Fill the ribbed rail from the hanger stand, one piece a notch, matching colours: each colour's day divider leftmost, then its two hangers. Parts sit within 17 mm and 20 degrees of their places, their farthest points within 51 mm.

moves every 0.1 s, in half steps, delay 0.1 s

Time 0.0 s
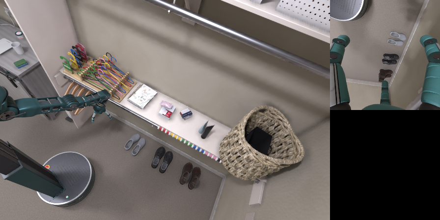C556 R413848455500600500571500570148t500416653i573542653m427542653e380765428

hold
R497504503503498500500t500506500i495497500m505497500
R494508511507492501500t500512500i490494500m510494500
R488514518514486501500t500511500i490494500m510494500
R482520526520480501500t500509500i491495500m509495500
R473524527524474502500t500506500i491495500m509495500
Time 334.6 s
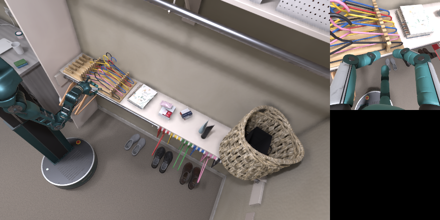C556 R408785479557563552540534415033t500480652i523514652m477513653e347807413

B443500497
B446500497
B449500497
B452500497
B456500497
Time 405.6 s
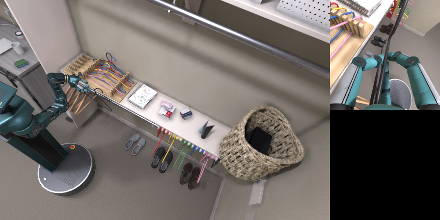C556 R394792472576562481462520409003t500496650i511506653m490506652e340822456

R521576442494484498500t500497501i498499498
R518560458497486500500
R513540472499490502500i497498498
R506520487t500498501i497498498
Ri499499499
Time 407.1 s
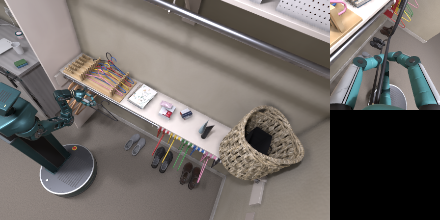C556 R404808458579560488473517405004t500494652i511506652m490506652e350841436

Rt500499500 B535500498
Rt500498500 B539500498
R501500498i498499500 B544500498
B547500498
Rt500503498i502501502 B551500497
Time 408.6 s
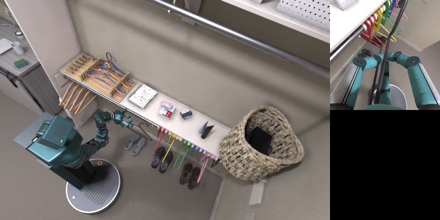C556 R483808414578560486470517406004t500493652i510506652m490506652e425841396

Ri500500501 B578500497
Rt500501500i501501500 B579500499
Rt500503499i502501500 B579500497
Rt500504499i503501500 B580499495
Rt500504498i503502499 B580499496
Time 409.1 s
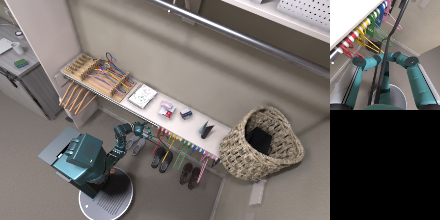C556 R519808393578560485469517407004t500493652i510506653m490506652e461841376

Ri503502499 B579500497
B579500498
Rt500501500i501500501 B577500496
Rt500499501i497499501 B576499496
Rt500497501i496498500 B575500497
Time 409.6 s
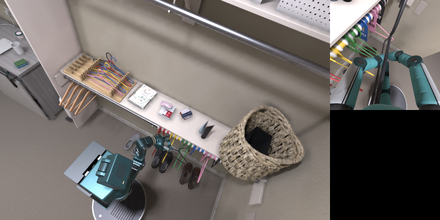C556 R555808371578561484467517407005t500495651i513508652m490506652e497841355

Rt500496501i496498500 B573500497
B570500497
Rt500498500i499500500 B568500496
Rt500501499i501500500 B565500497
Rt500504499 B562500497
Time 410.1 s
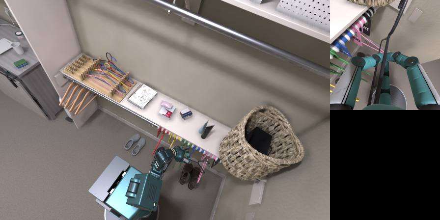C556 R588808351578561483466517407005t500490652i509505653m490506652e529841335

Rt500506498 B559500496
Rt500507498 B557500497
Rt500507497 B553500497
Rt500505498i500500499 B549500498
Rt500502499i499500498 B544500498
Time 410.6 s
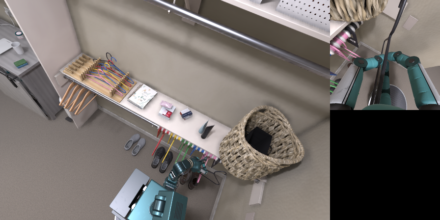C556 R613808335578561482465517408003t500496651i511506653m490506652e555841319

Rt500499500 B540500498
Rt500497500i498499498 B536500498
B532500498
Rt500499500i499500501 B527500498
B523500499
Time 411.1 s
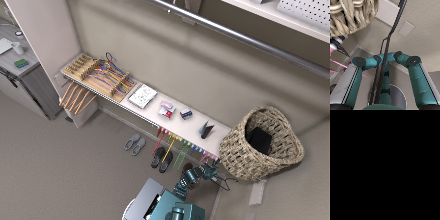C556 R630808324577561482465517408004t500493651i510506651m490506652e573841308

Rt500501500 B518500499
Rt500502500 B513500500
Rt500503500 B508500500
hold
hold
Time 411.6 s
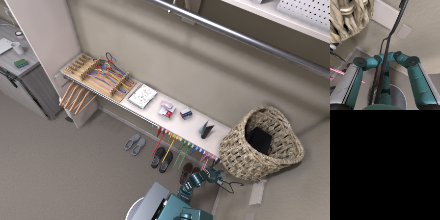C556 R637808320577561482465517408004t500494652i511506653m490506652e580841303

Rt500500499
Rt500499499
Rt500498498i499499499
hold
hold
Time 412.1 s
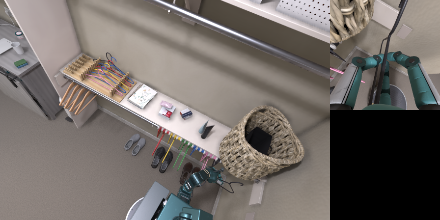C556 R636808320577561482465517408004t500492651i510506652m490506652e581841303

Rt500501500
Rt500504500
Rt500507499
Rt500507499i501501501
R508504499498498499500t500506499
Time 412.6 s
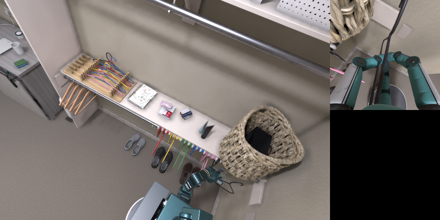C556 R636808320577561482465517408003t500495651i511506652m490506652e581841303

R524512496498494499500t500503500i500500501
R546526491497486497500t500499500
R567542484494480498500t500496500i498499500
R577556475494472498500t500496499i496498498
R578566467497466500500t500499499i499500499
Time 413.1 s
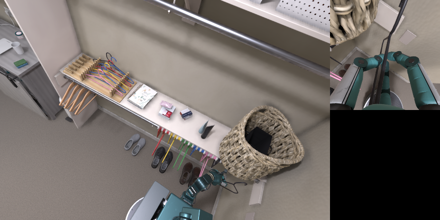C556 R647814318580559488475514404004t500494652i511506653m489506653e585845295

R565568460500462500500
R549564455500460500500t500502499
R529556454501460498500t500503499
R511548458504460498500t500503500
R493540464507460498500
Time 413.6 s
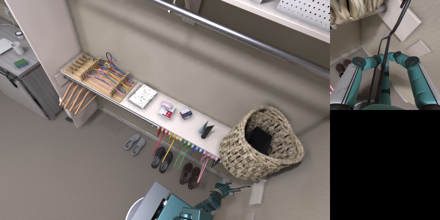C556 R660830308580559514508514401004t500494651i511506653m490506652e588856269

R481532467507460498500t500502501
R470524471508460496500t500501500
R460516476507460495500t500499500
R454508481509462495500t500498499i499499499
R451500484511462493500t500497499i498499499
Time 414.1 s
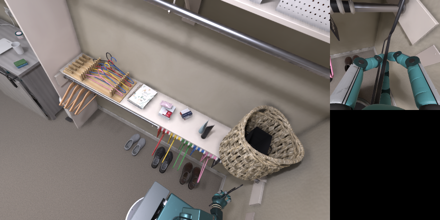C556 R653837301571554545542519411004t500494652i511506653m490506652e580861254

R449494487512462494500
R449490490512464494500t500499499i499500500
R451486494515464494500t500501499
R454482499516464493500t500503499i501500500
R459478503516466493500t500506499
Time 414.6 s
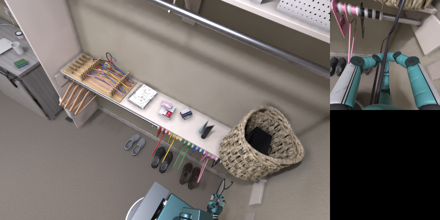C556 R640834299555543571569525432005t500491651i510506652m490506652e575862249

R463478504515468494500t500507499i501501500
R470480502512472494500t500507499i501501501
R480486499509480495500t500505500
R488490498507488498500t500502500i499499500
R494496501t500498500i497498500
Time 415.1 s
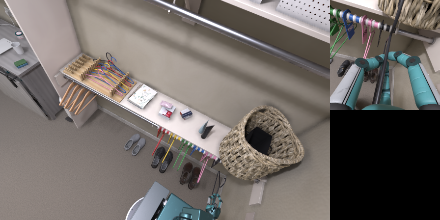C556 R632829300540532586583527452003t500496652i512507653m489506653e577861247

Rt500496499i496497499
hold
Ri500500499
R502508504t500500499i502501499
R507524511t500502500i504502500
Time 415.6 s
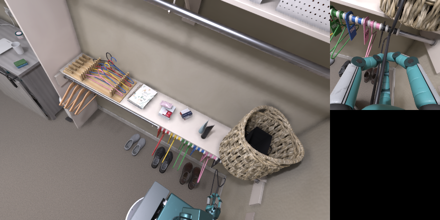C556 R632829300538531587584528454004t500492651i510506653m490506652e577861247

R512542520501502498500t500503500i504502500
R517560529500502497500t500503500
R521572538t500503500i501500500
R525576543503500497500t500501500i498499500
R527572550507502495500t500499500i496498500
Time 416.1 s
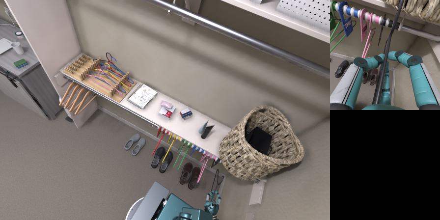C556 R636843307539530587584527453005t500495652i514508653m490506652e572863249

R529566554508502493500t500498500
R530558558511500493500t500497500i496498500
R534554560512500494500t500497500i495497499
R537546563512500494500
R539538567511502493500
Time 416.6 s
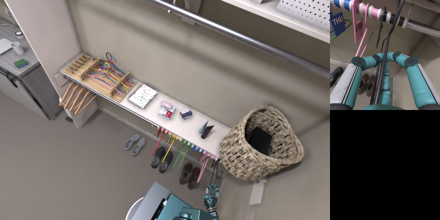C556 R644859322540520589585527455004t500491652i509505653m490506652e571863251

R537532568511502493500t500505499i503502500
R536526567509500495500t500508498
R537518563507500495500t500508498i504502500
R535512559504500498500t500508497i504502500
R530510555503500500500t500505498i503502500
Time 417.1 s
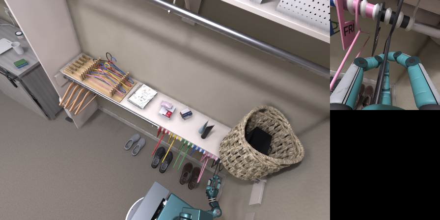C556 R653866339541511590587526457003t500496651i511507653m489506652e581860257

R527506550t500500499i502501500
R523508542t500497500i499499500
R518514535i496498500
R514522524t500497501
R509526515t500497501
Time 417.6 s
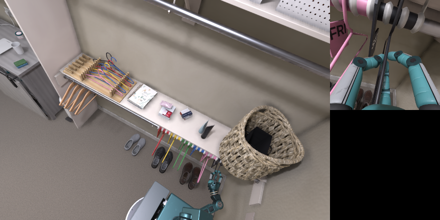C556 R659868350541510591587526458005t500494651i512507653m489506652e591856264

R503526505i497498499
R502522501
R500516500t500501499
R500508500t500502499i499500499
Rt500504499i501501500
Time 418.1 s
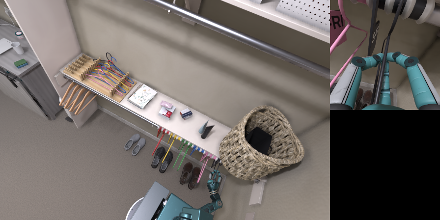C556 R660874352541510591587526458004t500492652i509505652m490506652e594854266

Rt500505499i503502500
Ri504502501
Rt500496499i504502500m496502500
Rt500496499i504502500
Rt500496499i504502500m496502500
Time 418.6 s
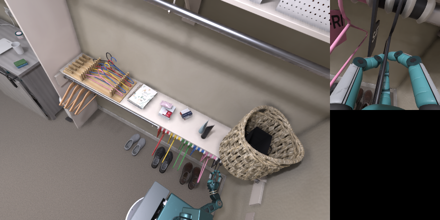C556 R660875352541510591587526458007t500493651i513507652m488507652e594854266

Rt500495499i504502500m496502500
Rt500493500i504502499m496502499
Rt500491502i504502499m496502499
Rt500493502i505503500m495503500
Ri506504501m494504501
